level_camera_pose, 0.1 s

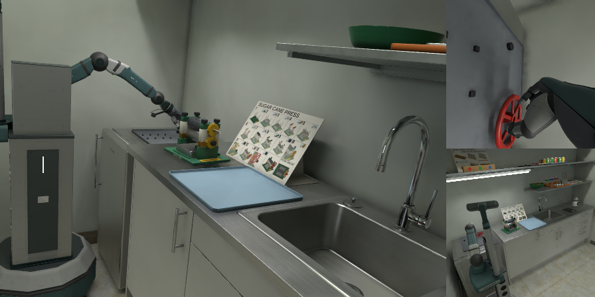R -175 452 2098, 57 77 -29, 44 1 90, 28, tips 15 17 124, 15 77 125, 6 43 74. Base. Camera 1371, 3 25 97, 99 -12 0
R456613775557577471544501590028t500500500i500500500m500500500 B500500500

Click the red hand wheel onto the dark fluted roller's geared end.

R461614777559576472544500590029t500499500
